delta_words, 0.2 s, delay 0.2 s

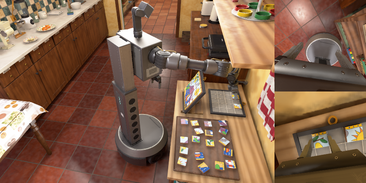R 731 1069 1204, 31 95 -6, -22 1 -98, 49. L 107 1182 1566, 0 100 0, 55 0 -84, 110. Base. Camera 1826, -5 63 78, 100 7 0

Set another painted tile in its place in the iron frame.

R down 2 away 1 open 12 L right 0 B500500500
